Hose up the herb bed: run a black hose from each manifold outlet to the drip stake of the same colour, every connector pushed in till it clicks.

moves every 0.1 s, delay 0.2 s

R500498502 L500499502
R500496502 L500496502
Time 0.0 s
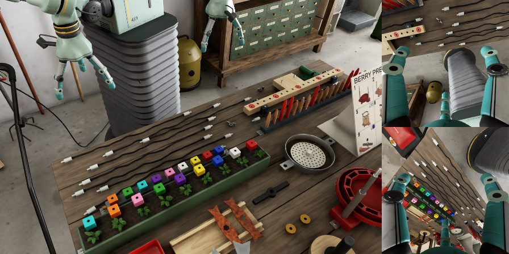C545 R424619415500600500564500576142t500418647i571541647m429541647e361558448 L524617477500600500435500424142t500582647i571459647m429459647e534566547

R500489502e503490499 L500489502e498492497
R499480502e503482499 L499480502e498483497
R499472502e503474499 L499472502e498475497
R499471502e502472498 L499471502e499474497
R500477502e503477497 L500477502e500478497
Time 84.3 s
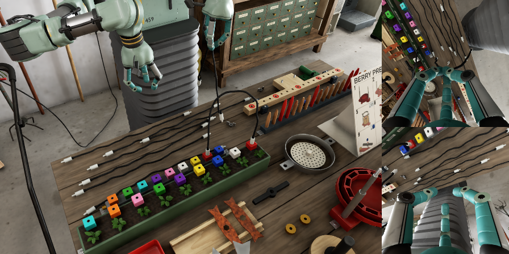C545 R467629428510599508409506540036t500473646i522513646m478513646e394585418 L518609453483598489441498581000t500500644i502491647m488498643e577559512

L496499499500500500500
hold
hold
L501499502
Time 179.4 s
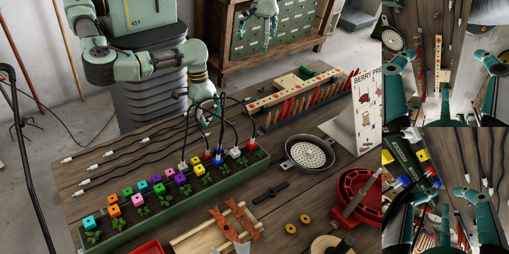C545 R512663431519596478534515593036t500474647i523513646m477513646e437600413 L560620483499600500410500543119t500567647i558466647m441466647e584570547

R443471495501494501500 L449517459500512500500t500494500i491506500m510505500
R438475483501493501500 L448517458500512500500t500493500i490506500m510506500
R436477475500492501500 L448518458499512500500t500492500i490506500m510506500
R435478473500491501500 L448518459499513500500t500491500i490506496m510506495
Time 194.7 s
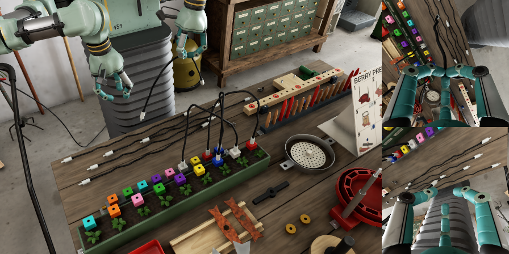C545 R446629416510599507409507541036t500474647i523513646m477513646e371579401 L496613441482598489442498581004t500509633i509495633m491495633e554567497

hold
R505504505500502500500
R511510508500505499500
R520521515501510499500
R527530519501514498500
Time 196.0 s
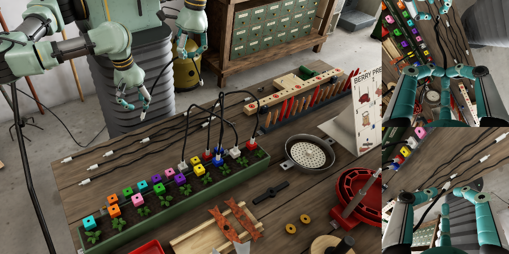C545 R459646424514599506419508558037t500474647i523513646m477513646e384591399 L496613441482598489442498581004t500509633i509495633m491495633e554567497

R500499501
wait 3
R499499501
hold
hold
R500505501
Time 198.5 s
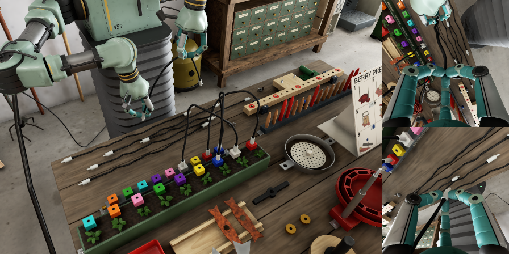C545 R461657425515599506419509558010t500487644i511506644m489506644e386598399 L496613441482598489442498581004t500509633i509495633m491495633e554567497

hold
Rm527482477
Ri471484476
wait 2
R503497493500500499500 L498499496500497502500
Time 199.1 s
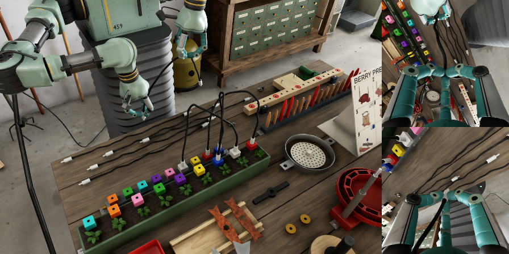C545 R461657425515599506419509558008t500488643i511506643m491507643e386598399 L496613441482598489442498581004t500509633i509495633m491495633e554567497

R506496483500500498500 L497500491500494504500
R511494468501500497500 L494500482500489508500
R515493456502499496500 L493501475500485510500
R518491448502499496500 L492501470500482512500
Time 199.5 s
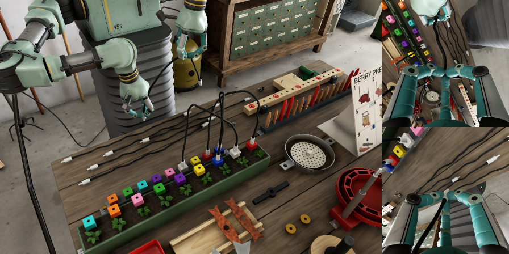C545 R462656423516599506419509558007t500488643i510506643m491506643e385598399 L496613439481597489439497579004t500509633i509495633m491495633e554569496

R519491444502499495500 L491501468500481513500
R519490443502499495500 L490501468499481513500
R520490444502499495500 L491501469499481513500
R523491446501499495500 L494502472500481511500
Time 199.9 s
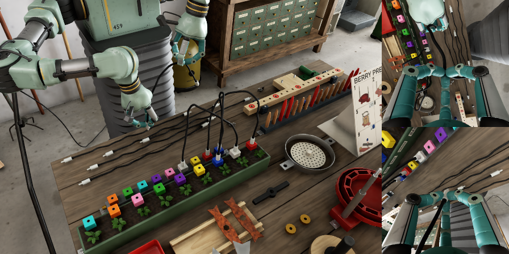C545 R468654407520598509419511558007t500488643i510506643m491506643e386597399 L493614430471594485427488567004t500509633i509495633m491495633e553574492

R527492449501499496500i471484475m526482477 L497504477502481510500
R533495453 L503506484504481509500
R539497457 L507508491505481508500
R544499464 L510508496506481507500
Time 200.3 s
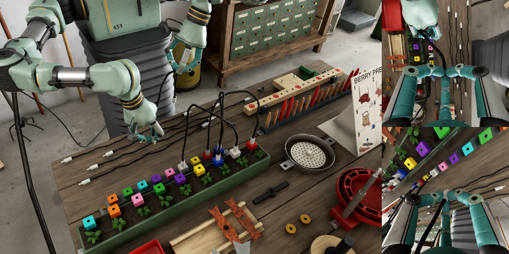C545 R475652389524596511419514557007t500488643i510506643m491506643e393596399 L491615420463591479416478550004t500509633i509495633m491495633e552579489

R547500472 L512509499507481506500
R550503487 L512509499508481506500
R551507501 L512509499508481505500
R550511512 L511509498508481505500
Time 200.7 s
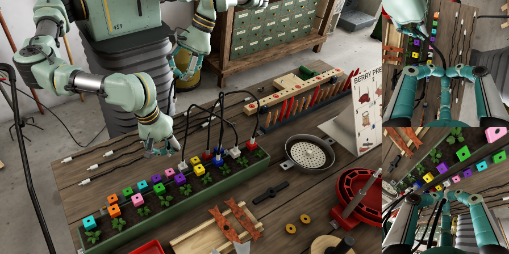C545 R487652379525596512419514557007t500488643i510506643m491506643e407595401 L494617418461589477411470533004t500509632i509495633m491495634e553582490

R545515516m525481477 L511509498508481505500
R532519513t500524484m528483475 L511509498508481506500
R518523509 L511509498507481506500
R507522505 L511509498507482505500
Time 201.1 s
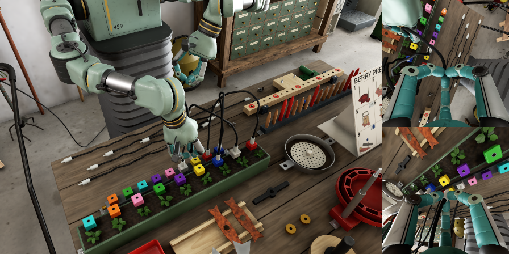C545 R504656380524596511419514557007t500488644i510506643m491506643e429597409 L498621417461589477408462509004t500509632i509495633m491494634e554585491

R501519503 L509507498506484504500
R499512502 L505505499505488503500
R498506502 L502502500
hold
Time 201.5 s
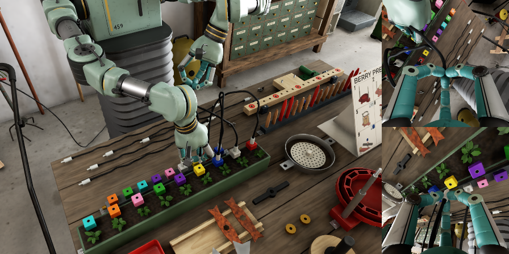C545 R508663381525596511419514557007t500488643i510506643m491507643e432601411 L502624416460588476411457488004t500509632i509495633m491494634e555588493

hold
L499499501
hold
hold
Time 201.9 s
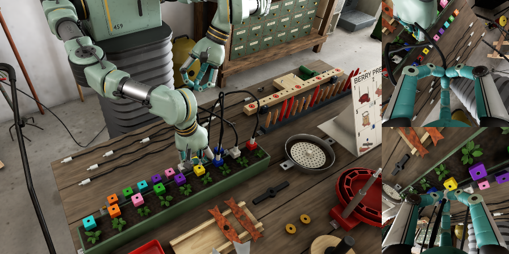C545 R508664381525596511419514557007t500488643i510506643m491507643e432601411 L502624416460588476412456484004t500509632i509495633m491494634e555588493

hold
hold
R496498502 L498499501
hold
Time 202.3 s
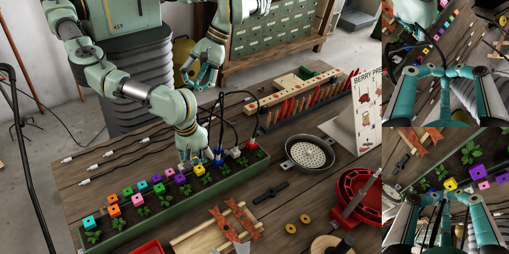C545 R508664381525596511419514557007t500488643i510506643m491507643e432601411 L502624416460588476412456484004t500509632i509495633m491494634e555588493

L497498501
hold
L498498501
hold
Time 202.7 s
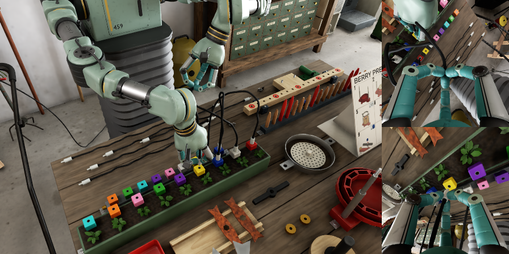C545 R508664382525596511419514557007t500488643i510506643m491507643e431601411 L502625416460588476412456484004t500509632i509495633m491494634e555588493

hold
hold
R498500503
R498502503499500501500
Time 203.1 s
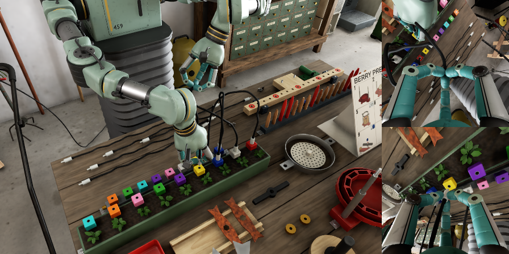C545 R508664381525596511419514557007t500488643i510506643m491507643e431601411 L502624416460588476412456484004t500509632i509495633m491494634e555588493

R499506503
R499508502499500502500
R499509502
R498509502
R498507502
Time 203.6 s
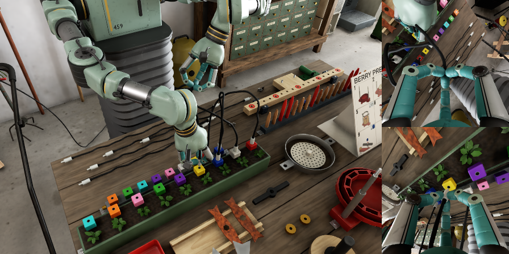C545 R508666382523597510419514557007t500488643i510506643m491507643e433602411 L502624416460588476412456484004t500509632i509495633m491494634e555588493

R497505502
R498503502
hold
hold
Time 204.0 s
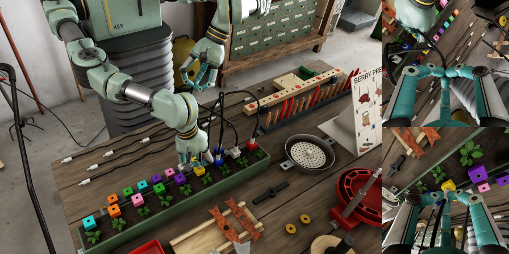C545 R508668382523597510419513557007t500488643i510506643m491507643e433603412 L502624416460588476412456484004t500509632i509495633m491494634e555588493

hold
L499503500
R498503502 L499507500
R498505502 L499509500
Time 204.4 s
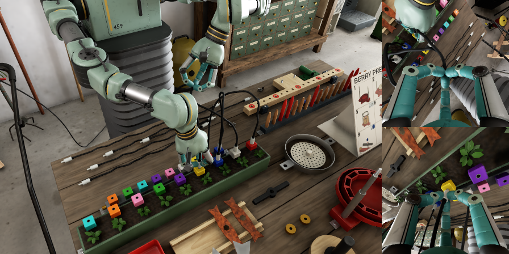C545 R508668382523597510419514557007t500488643i510506643m491507643e433603412 L502624416460588476412456484004t500509632i509495633m491494634e555588492

R498507502 L499507501
R498509503 L499504501
R498512503
R498515504
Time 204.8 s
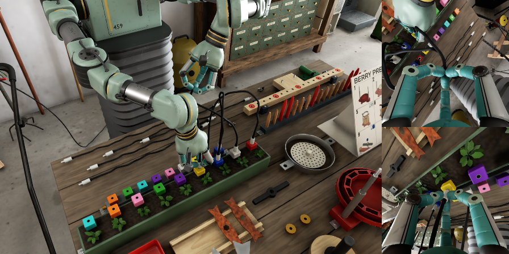C545 R508669382523597510419514557007t500488643i510506643m491507642e433604412 L502627416460588476412456484004t500509632i509495633m491494634e555590493

R498516504t500524485m527482477
R498517504 L500499500
R498518504
R498517504
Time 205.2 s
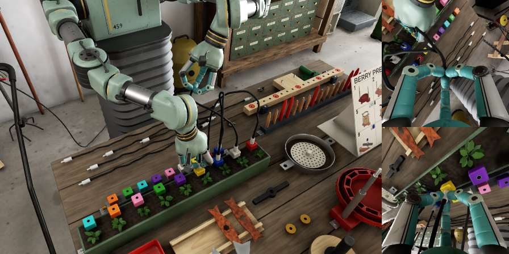C545 R508670382524597509419514557007t500488643i510505643m491506642e433605412 L502627417460588476412456484004t500509632i509495633m491494634e555590492

hold
hold
hold
hold
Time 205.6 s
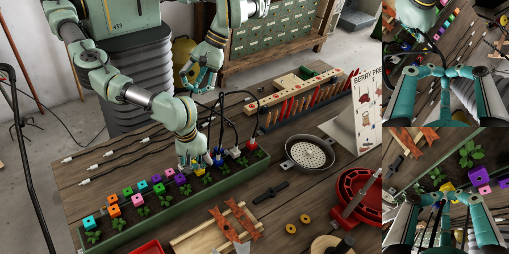C545 R508671382524597509419514557007t500487644i510505642m491506642e434605412 L502627416460588476412456484004t500509632i509495633m491494634e555590492

hold
hold
L501500499
hold
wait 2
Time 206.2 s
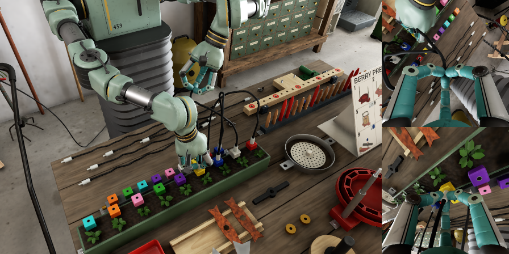C545 R508671382523597509419514557007t500487644i510505642m491506642e434605412 L502627416460588476412456484004t500509632i509495633m491494634e555590492

L500499500
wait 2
R498511504
R498510503
R498507503
R498504503
R499502502
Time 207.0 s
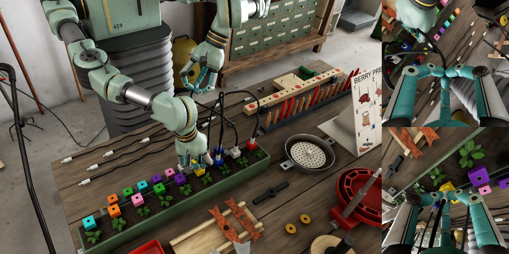C545 R508671382523597509419514557007t500487644i510505643m491506642e434605412 L502627416460588476412456484004t500509632i509495633m491494634e555590492

R499499502
R499498502
R498497502
hold
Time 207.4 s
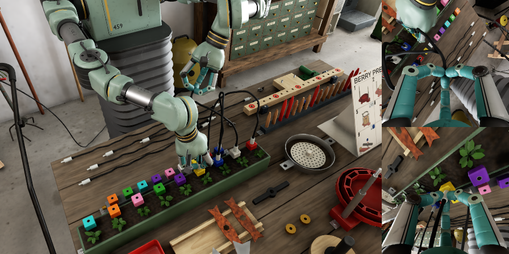C545 R508671382523597510419513557007t500487644i510505643m491506642e434605412 L502627416460588476412456484004t500509632i509495633m491494634e555590493

hold
hold
Rt500519489i477487483m522486483
Rt500507497i491495496m508495496
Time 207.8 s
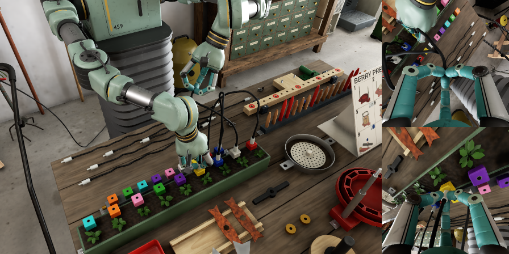C545 R508671382523597510419513557007t500488644i510505643m491506642e433605412 L502627416460588476412456484004t500509632i509495633m491494634e555590493

Rt500499500i501500500m499500500
Rt500498500i501501500m498501500
Rt500497499i502502499m498501499
Rt500497500i503502500m497502500
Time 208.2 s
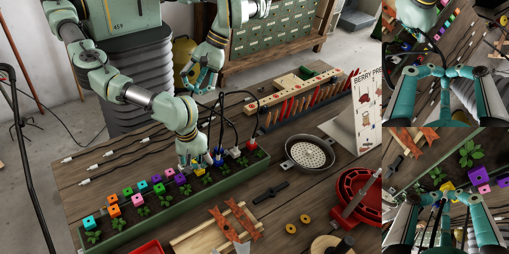C545 R508671382523597510419513557012t500485645i512506644m489507643e433605412 L502627416460588476412456484004t500509632i509495633m491494634e555590493

Rt500497500i503502500
Rm497501501
Rt500496501i504503502m495502502
Rt500495501i504503502m494502502
R498498502t500496501i504503502m495502502
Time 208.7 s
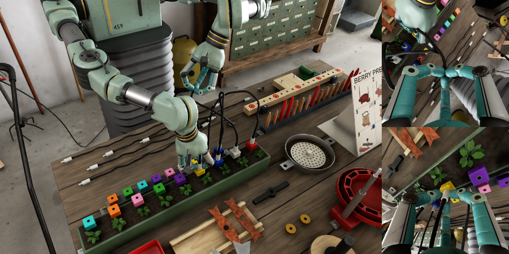C545 R508671382523597510419513557019t500481645i515508644m486509643e433605412 L502627416460588476412456484004t500509632i509495633m491494634e555590493

R497493501t500497501i503502501
R496487501t500496501i504502501m496502501
R490477498
R483470496500501500500
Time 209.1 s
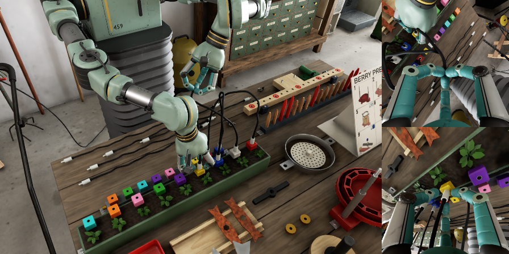C545 R508670382523597510419513557030t500477646i520511646m480511646e433604412 L502627416460588476412456484004t500509632i509495633m491494634e555590493

R472465491501501500500
R463464487502502501500i501501500
R454464486503503501500 L498499500501498501500
R448466487504504502500 L497498500502495502500
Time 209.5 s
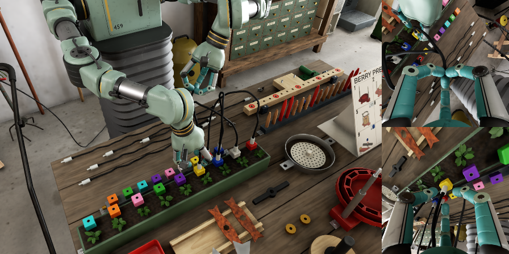C545 R503662380523597510419513557035t500474646i522513646m478513646e425598407 L502627416460588476412456484004t500509632i509495633m491494634e555590493

R443469495505504502500 L496498499505490503500
R440473505506504503500 L494498498507485504500
R439478519506504503500 L493498498509481505500
R439483530505504503500 L492497497509479505500
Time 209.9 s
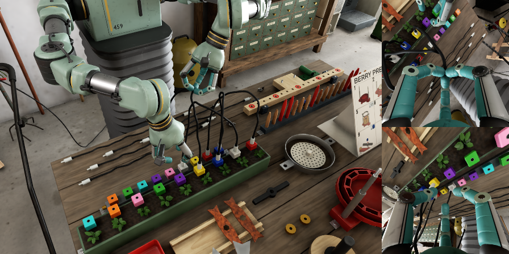C545 R487652376522597513421509561036t500474646i523513646m478513646e409592401 L502627416460588476414454477004t500509632i509495633m491494634e555590492

R440487538504504502500e433501494 L492497497510478506500e494506491
R441488542504504502500 L493497497510478506500
R444490545505504502500 L493498497510477506500
R449490548505504502500 L493498497510478506500
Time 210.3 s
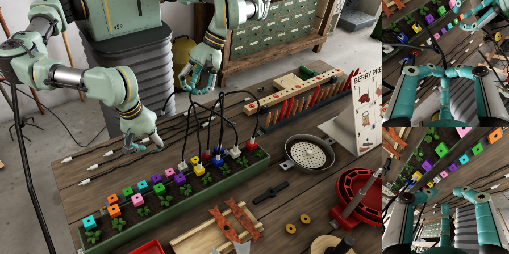C545 R468646384520597517424504565036t500474646i523513646m478513646e387591399 L500627414460588476424453454004t500509632i509495633m491494634e553591490

R457491554506504503500 L493497497510478506500
R464491560506505503500 L494497498510478506500
R470492565507505504500 L494497498510478506500
R473493566507505504500 L494498498509478506500
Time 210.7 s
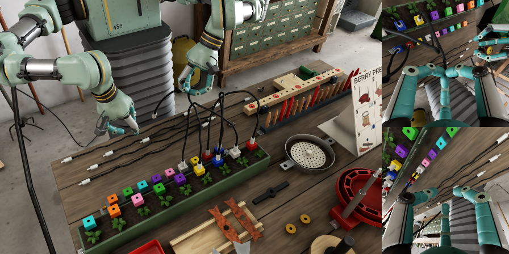C545 R453644399519596521427499568036t500474646i523513646m478513646e371591400 L497627413460588476441455433004t500509632i509495633m491494634e552592488

R476494563507505504500 L493498497509478506500
R479494556506504503500 L494498497509478506500
R485495541504503502500 L494497498508481505500
R490496525503502501500 L496498499507485504500
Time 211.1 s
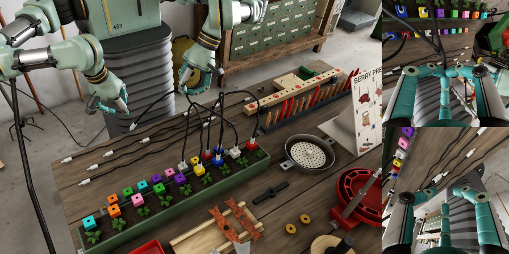C545 R444642419516595526431492572036t500474646i523513646m478513646e364593402 L496626412460588476462460417004t500509632i509495633m491494634e551593486

R496498513 L497498500
hold
hold
hold
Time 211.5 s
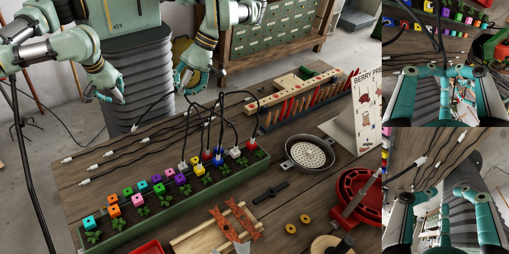C545 R441641427516594529433489574036t500474646i523513646m478513646e362594402 L494626411460588476477465409004t500509632i509495633m491494634e550593485

hold
hold
hold
R502499501 L500498503
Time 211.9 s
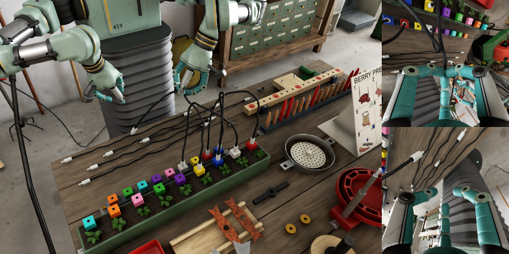C545 R441641427516594529433488573036t500474646i523513646m478513646e362594402 L494626411460588476477465409004t500509632i509495633m491494634e550593485

hold
hold
R501499501
hold
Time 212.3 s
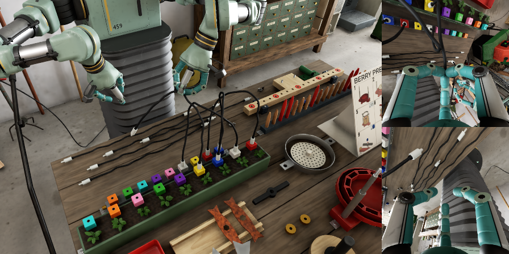C545 R441641427516594529433488573036t500474646i523513646m478513646e362594402 L494626411460588476477465409004t500509632i509495633m491494634e550593485

hold
hold
R504499496497502502500
R509501490494505503500
R516502482489509506500
